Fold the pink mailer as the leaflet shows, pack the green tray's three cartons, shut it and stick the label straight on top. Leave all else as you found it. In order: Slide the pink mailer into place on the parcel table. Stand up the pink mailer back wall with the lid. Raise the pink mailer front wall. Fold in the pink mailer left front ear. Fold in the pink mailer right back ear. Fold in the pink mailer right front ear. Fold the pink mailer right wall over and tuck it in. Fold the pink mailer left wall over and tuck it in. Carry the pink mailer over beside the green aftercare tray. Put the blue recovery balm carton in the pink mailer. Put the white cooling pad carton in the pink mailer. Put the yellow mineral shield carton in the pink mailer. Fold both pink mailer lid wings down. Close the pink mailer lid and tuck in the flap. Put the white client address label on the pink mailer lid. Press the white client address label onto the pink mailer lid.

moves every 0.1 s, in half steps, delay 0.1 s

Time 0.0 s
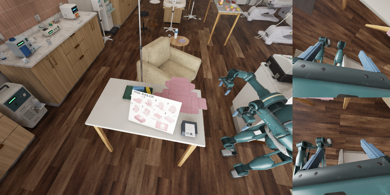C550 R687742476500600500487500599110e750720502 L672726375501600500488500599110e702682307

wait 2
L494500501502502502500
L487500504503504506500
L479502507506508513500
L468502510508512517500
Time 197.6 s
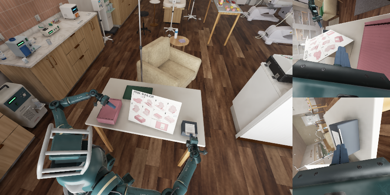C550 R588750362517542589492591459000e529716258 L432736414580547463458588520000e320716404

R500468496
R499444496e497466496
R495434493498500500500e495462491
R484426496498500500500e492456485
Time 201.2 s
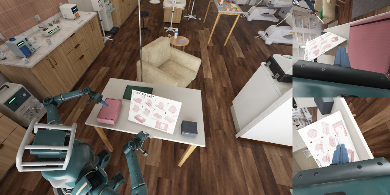C550 R500727350548561562462579452000e493690243 L414736419578547459459588522000e301716414

B483534488
B483535488
B482537487
B481537487
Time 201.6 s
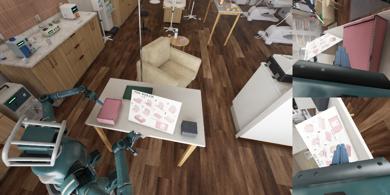C550 R486727350551561561460579453000e475690244 L402736422576547456459588524000e289716422

B481538487
B481539487
B480540487
B480540487
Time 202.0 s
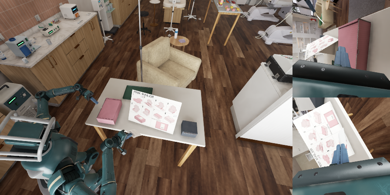C550 R470727351553561558458579455000e454690246 L389735427575547453460588526000e276716431

B481539486
B481539486
B481539487
B481538487
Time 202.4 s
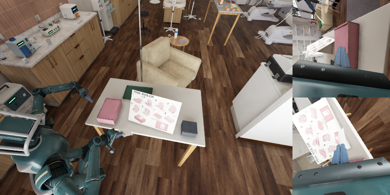C550 R453727353555561556456579457000e433690248 L376736432572547450462588527000e263716441

B481537487
B482535488
B483535488
B483534488
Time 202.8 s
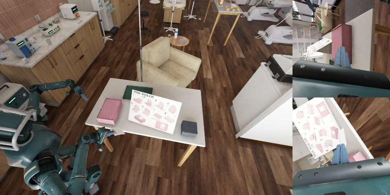C550 R437727355558561554455579458000e414690251 L363735437570547447463588529000e251716450

B484532489
B485530490
R502502498500502500500 B486528491
B487526491
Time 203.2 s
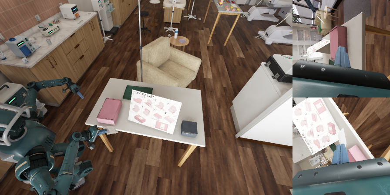C550 R424727358559561552453579460000e397690255 L353735442569547444464588530000e241716459

R500500500 B488524492
B489522492
B490519493
B491517494
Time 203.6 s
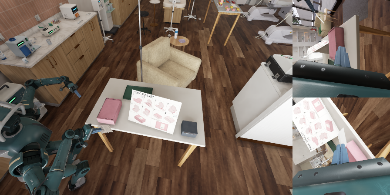C550 R414727360561561550452579461000e384690258 L345736446567547443465588531000e234716466

B493514496
B495511496
B496509497
B497506498
